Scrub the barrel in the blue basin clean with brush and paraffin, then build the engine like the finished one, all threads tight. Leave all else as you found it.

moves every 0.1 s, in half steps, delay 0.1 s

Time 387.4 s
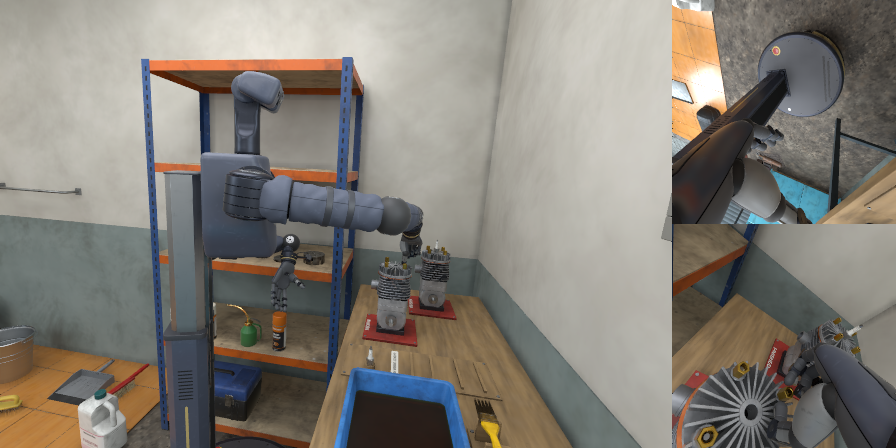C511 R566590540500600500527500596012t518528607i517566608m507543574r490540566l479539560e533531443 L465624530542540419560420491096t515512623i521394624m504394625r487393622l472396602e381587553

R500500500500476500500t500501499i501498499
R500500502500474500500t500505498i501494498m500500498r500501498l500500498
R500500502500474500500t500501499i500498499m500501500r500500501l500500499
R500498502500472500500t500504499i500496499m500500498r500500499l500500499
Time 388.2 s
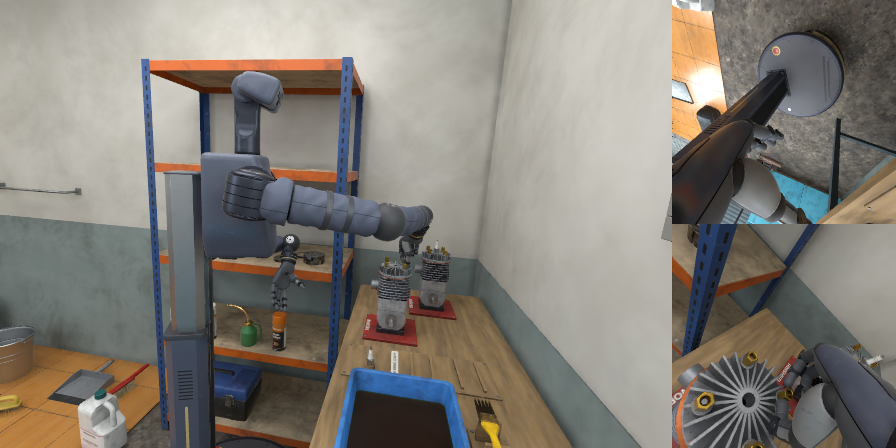C511 R566590541500600500495500600008t518531606i518563607m507543574r490540566l478539559e531536448 L465624530542540419560420491096t515512623i521394624m504394625r487393622l472396602e381587553

Rt500504500i500496500
hold
Rt500504500i500495500
Rt500500501i501495500
Rt500498500i500499500
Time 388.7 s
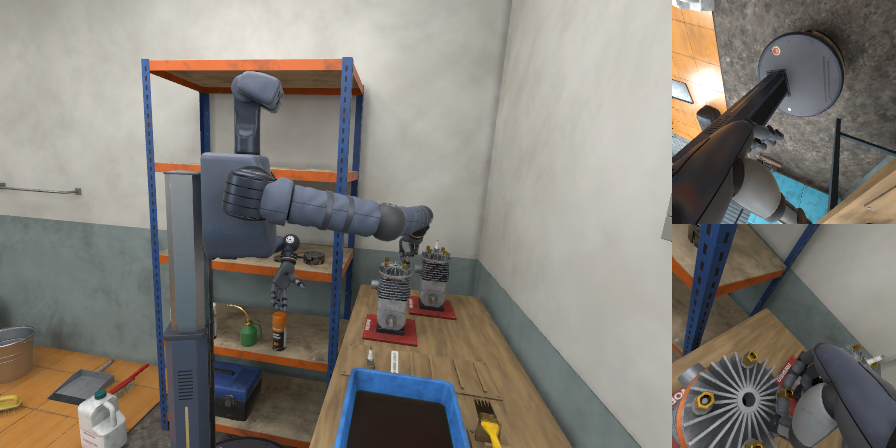C511 R566590541500600500496500600003t518533606i518560608m507543574r490540566l478539559e531536448 L465624529542540419560420491096t515512623i521394624m504394625r487393622l472396602e381587553

Rt501508495i502492495m500500499r500500499l500500499
Rt502518489i503484489m500500497r500500497l501500497
Rt503523485i505479484
Rm500500497r500500497l501501497
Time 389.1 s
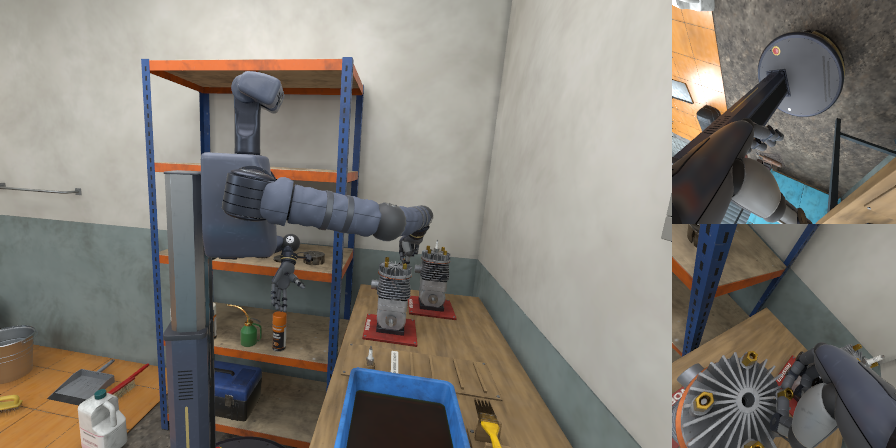C511 R566590541500600499496501600002t518534606i519558607m507543573r490540565l479539558e531536448 L465624530542540419560420492096t515512623i521394624m504394625r487393622l472396602e381587553

R500500500t503524485i505477483m500500497r500500497
R500500500500502500500m500500497l500500498
Rm500500497r500500497l500500498
R500502500500504500500
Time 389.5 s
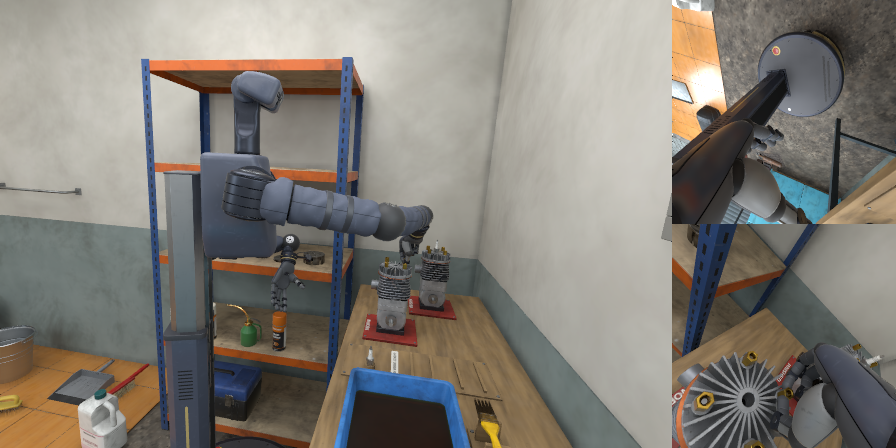C511 R566590541500600500496500600001t518535606i518558608m507543569r490540561l479540555e531536448 L465623529542540419560420491096t515512623i521394624m504394625r487393622l472396602e381587553

R502502500500528500500t503523484m500500497r500501497l500501498e505484480
R502502500500556500500
R500502498500566500500m500500497l500501498
R500502498500568500500m500501498r499501498e505474488
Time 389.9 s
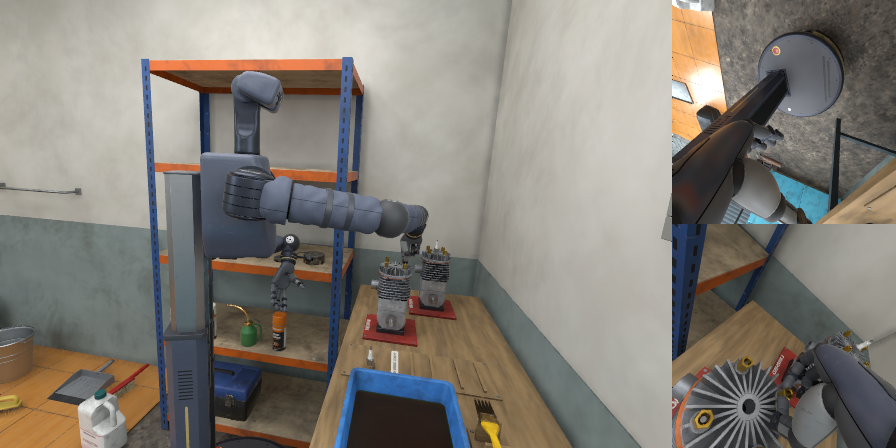C511 R566590541500600500518500598001t518535606i518558608m507543565r491541558l479541553e533532444 L465623529542540419560420491096t515512623i521394624m504394625r487393622l472396602e381587553

R500502498500570500500
R500500498500570500500
R500500498500562500500
R500500498500552500500
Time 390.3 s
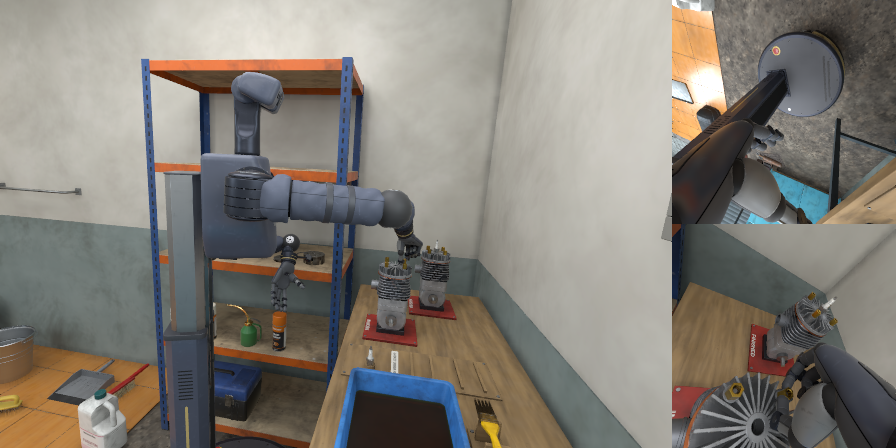C511 R566590541500600500564500577002t518535606i518558608m507544563r490542556l478541551e533527444 L465624530542540419560420491096t515512623i521394624m504394625r487393622l472396602e381588553

R500500498500546500500
R500500498500546500500
R500500498500546500500
R500500498500546500500
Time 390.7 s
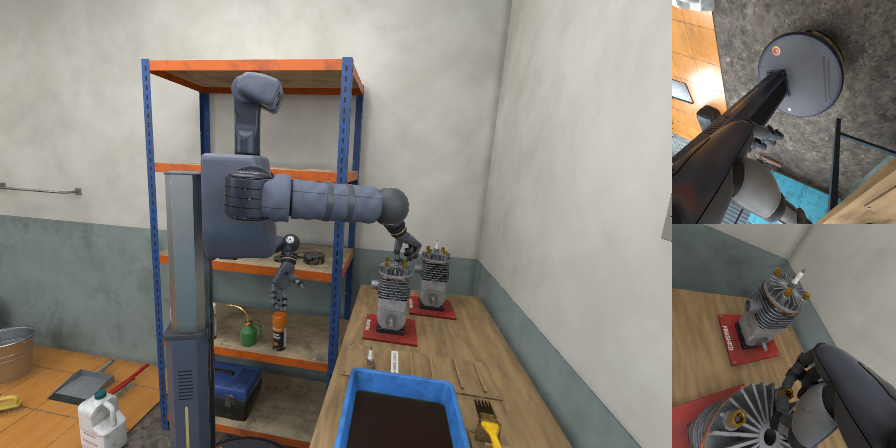C511 R566590541500600500588500548002t518535606i518558608m507544563r490542556l478541551e532526449 L465624530542540419560420492096t515512623i521394624m504394625r487393622l472396602e381588553

R500500498500546500500e489520532
R500500498500544500500e487534533
R500500496500528500500
R500500496500510500500
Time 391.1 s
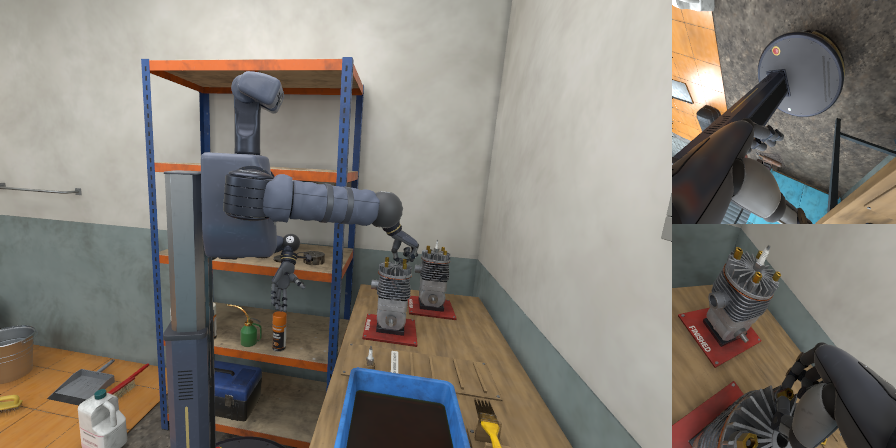C511 R566590541500600500599500516001t517535606i518558608m507544563r490542556l478541551e530531456 L465624530542540419560420492096t515512623i521394624m504394625r487393622l472396602e381587553

hold
hold
R500500496500514500500e494518510
R498500498500526500500
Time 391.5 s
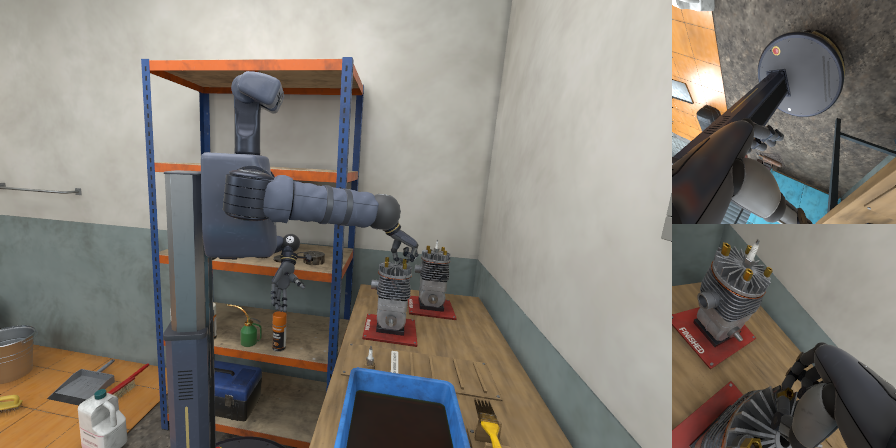C511 R566590541501600500599499511001t517535606i518558608m507544563r490542556l478541551e530531457 L465624530542540419560420492096t515512623i521394624m504394625r487393622l472396602e381588553

R498500496500530502500e487520527
R498500496500532502500
R498500496500532500500
R498500496500530500500
